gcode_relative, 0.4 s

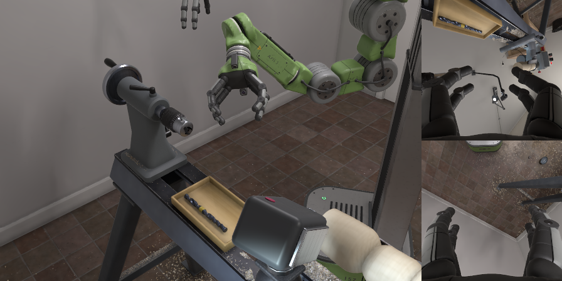R 644 77 1152, 0 0 -100, 0 100 0, 126, tips 18 -74 147, 18 74 147, -18 74 147, -18 -74 147. L 366 624 1138, -21 89 -41, -97 -15 18, 68, tips 18 42 144, 18 -42 144, -18 -42 144, -18 42 144. Camera 169 1419 1649, 26 -77 -58, -96 -29 -4

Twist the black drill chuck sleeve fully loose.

T2 G91 G1 X20.0 Y-12.6 Z-10.1 A7.4 B11.8 C-7.9 S68.1
